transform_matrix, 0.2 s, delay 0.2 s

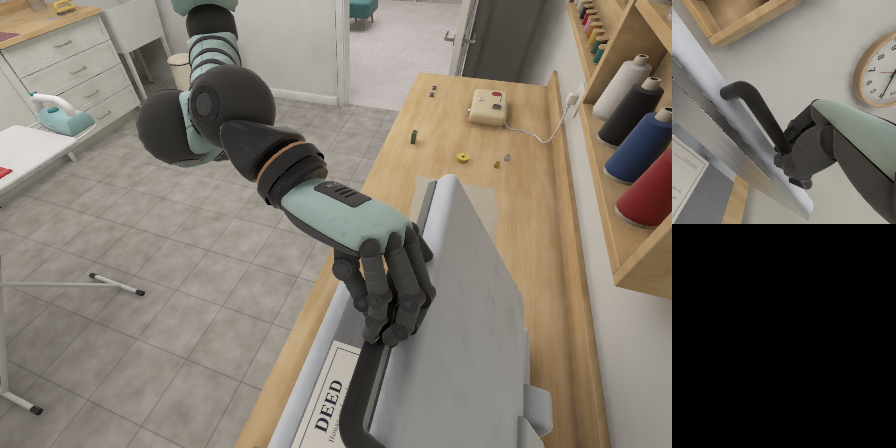R -43 807 1309, 8 59 -80, -70 61 38, 4, tips 15 38 123, 21 53 125, 5 60 126, -12 61 121, -29 53 109. Base. Camera 44 938 1592, -23 -66 -72, -93 36 -4
matrix: -0.713 -0.697 0.081 -0.043 -0.529 0.610 0.590 0.807 -0.460 0.378 -0.803 1.309; gripper: 0.004; thumb: 0.015 0.038 0.123; index: 0.021 0.053 0.125; middle: 0.005 0.060 0.126; ring: -0.012 0.061 0.121; little: -0.029 0.053 0.109
base: 0.000 0.000 0.000

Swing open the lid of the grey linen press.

matrix: -0.715 -0.695 0.077 -0.044 -0.527 0.608 0.594 0.805 -0.460 0.384 -0.801 1.312; gripper: 0.007; thumb: 0.015 0.036 0.122; index: 0.021 0.055 0.124; middle: 0.005 0.061 0.125; ring: -0.012 0.062 0.121; little: -0.029 0.055 0.109
